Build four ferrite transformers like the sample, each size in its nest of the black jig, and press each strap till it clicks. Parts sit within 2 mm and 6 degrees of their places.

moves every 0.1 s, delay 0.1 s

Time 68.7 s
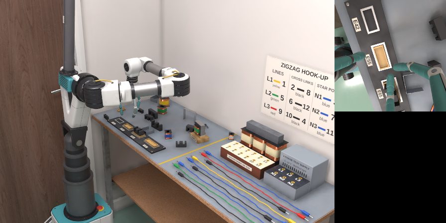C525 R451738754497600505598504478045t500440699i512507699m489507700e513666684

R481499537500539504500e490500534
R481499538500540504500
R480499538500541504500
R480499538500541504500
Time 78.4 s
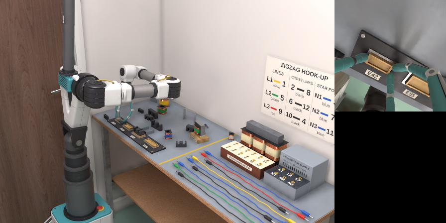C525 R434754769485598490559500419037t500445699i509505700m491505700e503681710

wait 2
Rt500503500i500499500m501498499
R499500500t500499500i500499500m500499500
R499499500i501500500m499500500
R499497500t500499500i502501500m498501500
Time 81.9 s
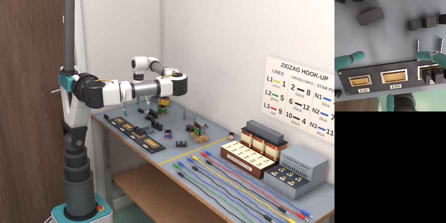C525 R458740763492600494492494401110t500438700i553531699m447531700e511669693

R546500488501538494500e508493462
R544501489501536495500e506494466
R542502489501535495500
R539504490501532496500
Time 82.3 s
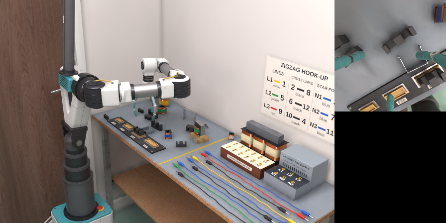C525 R474740759496600498451496413110t500438700i553531699m447531700e513667681

R535506491501529496500
R525509493501523497500
R516510496501516498500
R507508498
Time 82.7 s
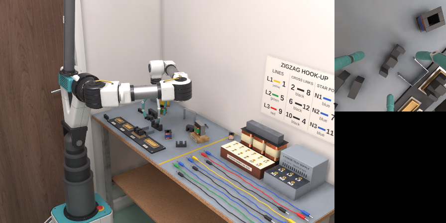C525 R485743756499600500426499433110t500438700i553531699m447531700e514667673

R503503499500504499500
R500500500
hold
hold
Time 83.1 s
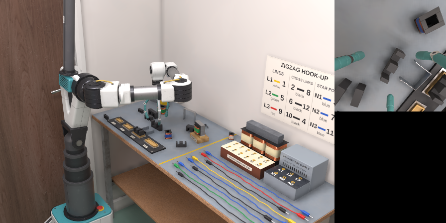C525 R487745756500600500423500437110t500438700i553531699m447531700e515668671

R498504501t500503500i497498500m503499500
R498509501t500509500i492495500m507496500
R497514501t500512500i489494500m510494500
R498515501t500503500i496498500m503498500
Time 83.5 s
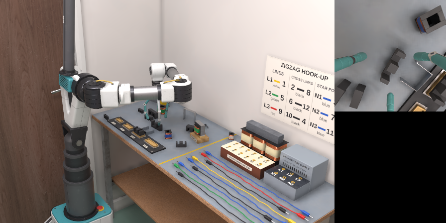C525 R487746756500600500423500437098t500445700i548528699m452528700e515669672

R498515501t500507499i491494499m509494499
R499513500t500503500i498498500m503498500
R499509500t500506500i494496500m506497500
Rt500500501i502501500m498501500
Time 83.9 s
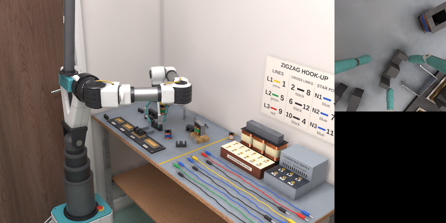C525 R486751756500600500423500437081t500452699i540523699m460523699e515671672

Rt500499500i502502500
hold
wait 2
Rt500507500i494496500m506497500
Rt500505501
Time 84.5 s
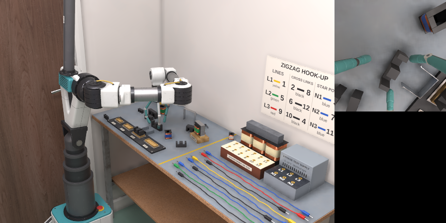C525 R487752756500600500423500437083t500452699i541524699m458524699e515672672

Rt500504501i494497500m506497500
Rt500504501
Rt500505500i497498500m504497500
Rt500506500i499499500m505496500
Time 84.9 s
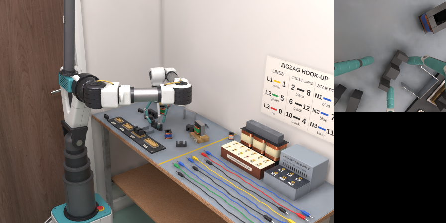C525 R486752756500600500423500437070t500458700i535521699m464521699e515672672

Rt500506500
Rt500505500m502497500
Rt500505500m499499500
Rt500505500m496502500
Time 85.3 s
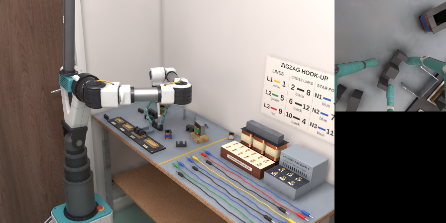C525 R487752756500600500423500437061t500466700i535521699m468518700e515672672

Rt500505500m496503500
Rt500505500m498502500
Rt500505500
Rt500505500m501500500
